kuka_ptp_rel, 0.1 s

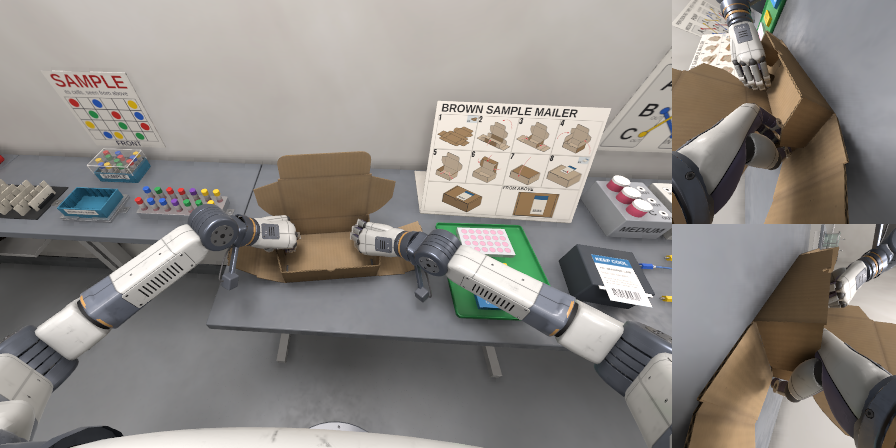R joints 38 38 -65 98 45 -24 -59, 581 -56 24, 78 9 -62, -11 99 1, 26, tips 15 25 124, 21 65 125, 4 66 126, -12 66 122, -28 68 110. L joints 25 43 -40 106 57 -52 -50, 533 159 30, 43 6 -90, -19 98 -2, 0, tips 12 -41 123, 23 -52 125, 1 -53 125, -10 -42 56, -22 -42 51. Torso joints 713. Base. Head 3 50. Camera 123 4 620, 64 4 -77, 6 -100 0

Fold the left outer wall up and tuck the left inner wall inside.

R: PTP_REL {A1 -0.22, A2 -0.31, A3 0.35, A4 -0.23, A5 -0.76, A6 -0.30, A7 0.44}
R: GRIP(24.0)
